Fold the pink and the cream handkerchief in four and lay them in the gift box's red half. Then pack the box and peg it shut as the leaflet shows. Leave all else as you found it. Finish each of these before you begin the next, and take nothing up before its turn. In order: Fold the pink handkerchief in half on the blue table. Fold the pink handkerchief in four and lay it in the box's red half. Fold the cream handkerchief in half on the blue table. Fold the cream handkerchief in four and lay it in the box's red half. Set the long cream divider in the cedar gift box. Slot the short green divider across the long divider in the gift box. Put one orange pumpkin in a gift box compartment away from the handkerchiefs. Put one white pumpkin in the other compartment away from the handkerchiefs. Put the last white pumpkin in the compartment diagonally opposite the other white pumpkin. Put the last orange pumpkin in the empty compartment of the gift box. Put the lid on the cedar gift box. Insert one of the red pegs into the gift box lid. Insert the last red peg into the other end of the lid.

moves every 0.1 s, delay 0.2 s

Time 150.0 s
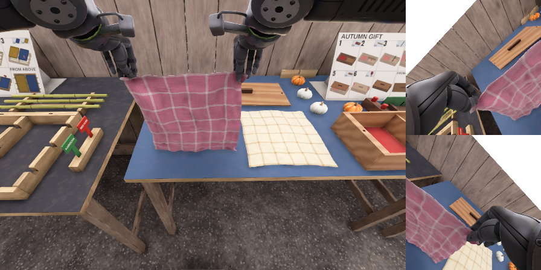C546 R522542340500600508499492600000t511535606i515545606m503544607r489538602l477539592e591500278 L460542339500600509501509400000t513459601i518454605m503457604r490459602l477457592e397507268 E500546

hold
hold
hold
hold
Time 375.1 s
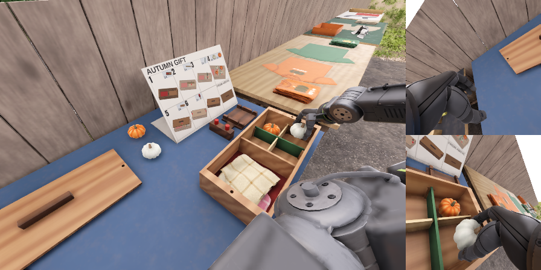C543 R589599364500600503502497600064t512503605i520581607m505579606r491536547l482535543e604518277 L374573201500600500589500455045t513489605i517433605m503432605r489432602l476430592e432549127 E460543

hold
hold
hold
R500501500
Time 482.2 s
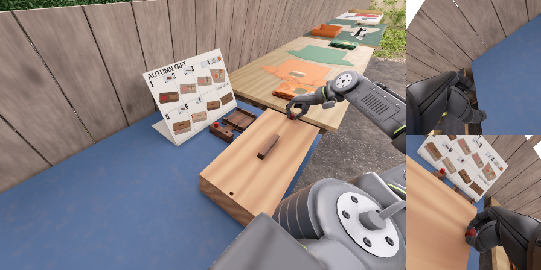C543 R592601382497600504437495578009t513530603i521551605m505553604r491536547l482535543e610563290 L375580199500600500589500455045t513489605i517433605m503432605r489432602l476430592e432556125 E460543

hold
R499496499
R499496499
R499496499
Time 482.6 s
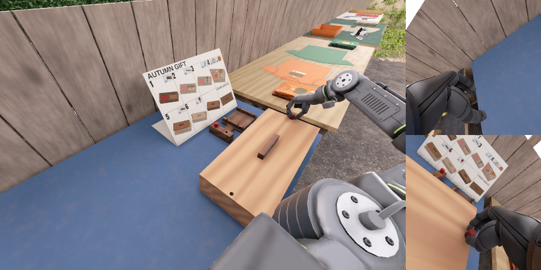C543 R592601382497600504437495578009t513530603i521551605m505553604r491536547l482535543e610563290 L375580199500600500589500455045t513489605i517433605m503432605r489432602l476430592e432556125 E460543

hold
hold
hold
hold
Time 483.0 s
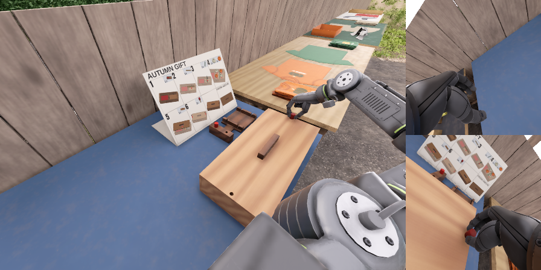C543 R592600382497600504437495578009t513530603i521551605m505553604r491536547l482535543e610563290 L375580199500600500589500455045t513489605i517433605m503432605r489432602l476430592e432556124 E460543

R499501499
R499504500t502520491i497488495
R499508500
R500512500
R500512500
hold
R500509500
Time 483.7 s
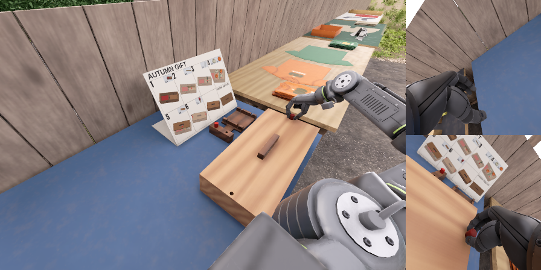C543 R592602382497600505438494578009t512530603i521550604m505553604r491536547l482535543e610563291 L375580199500600500589500455045t513489605i517433605m503432605r489432602l476430592e432556125 E460543

R500510501
Rt504520491
R500511501t504521491i498491497m500489496
hold
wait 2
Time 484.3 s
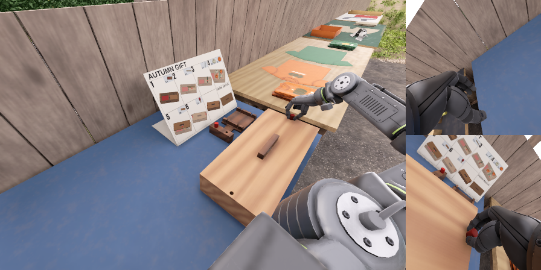C543 R592602383497600505438494578009t512531603i521550604m505554605r491536547l482535543e610564291 L376580199500600500589500455045t513489605i517433605m503432605r489432602l476430592e433556126 E460543

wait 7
R500511501
hold
hold
R500509502t502511497i499495499m500494498
R500507502t500499500i500499500m500499500
R500505502i500501500m500501500
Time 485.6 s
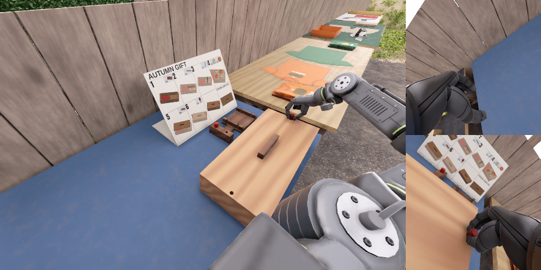C543 R592602383497600505438494578009t512531602i521551605m506554605r491536547l482535543e610563291 L376580199500600500589500455045t513489605i517433605m503432605r489432602l476430592e433556126 E460543

R500503501m500499500
R501502501t500499501m500500499
R501500501i500501500m500501500
R500499501t500491501i500507500m500507500r500500501l500500501
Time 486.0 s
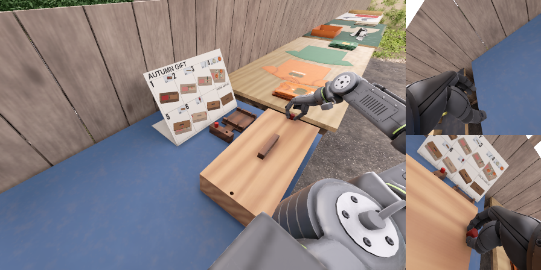C543 R592602382497600504437495578012t512529602i521552605m506556605r491536547l482535543e610563291 L376580199500600500589500455045t513489605i517433605m503432605r489432602l476430592e432556125 E460543

R500499501t500492501i499506500m500505500l500498502
R500498500t501486501i499509500m500507500r500497503l500498503
R500497499t501487501m500502500r500497504l501498503
Rr500499503l501499504
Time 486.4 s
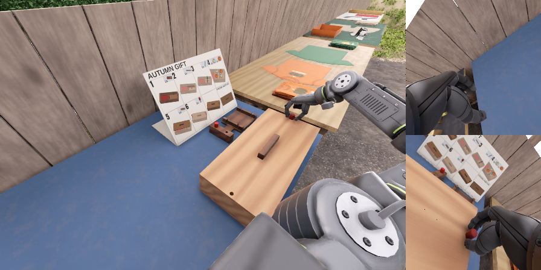C543 R592602382497600504437495578030t512519604i520560605m506562605r492534549l482533545e610563290 L376580199500600500589500455045t513489605i517433605m503432605r489432602l476430592e432556125 E460543

Rt500498500r500500502
R500499500t500503500r500500502
Rl500500501
Rr500500502l500500501
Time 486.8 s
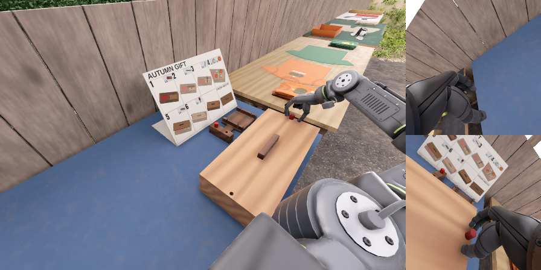C543 R592601382497600504437495578036t513514604i520563605m506562605r492534552l482533548e610563290 L375580199500600500589500455045t513489605i517433605m503432605r489432602l476430592e432556125 E460543

Rr500500502l500500501
hold
R499499500
R499497500
R498493499
R496487499
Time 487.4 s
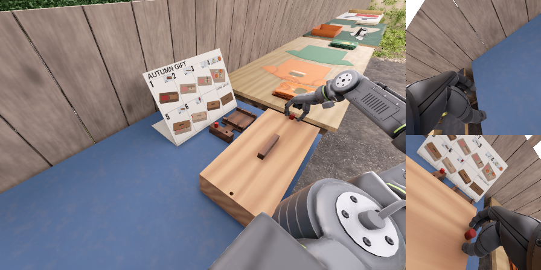C543 R592601382497600504437495578034t513516604i520563605m506562605r492533555l482532550e610563290 L376580199500600500589500455045t513489605i517433605m503432605r489432602l476430592e432556125 E460543

R492482500
R484479501
R475480501500499500500
R466485501
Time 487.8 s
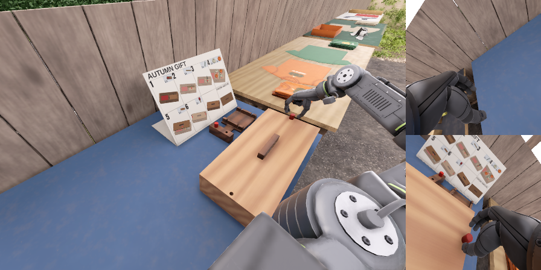C543 R589595382497600504437495578034t513516604i520563605m506562605r492533555l482532550e610562291 L376580199500600500589500455045t513489605i517433605m503432605r489432602l476430592e432556125 E460543

R460490502500498500500
R456494502
R454497502
R453499502500499500500
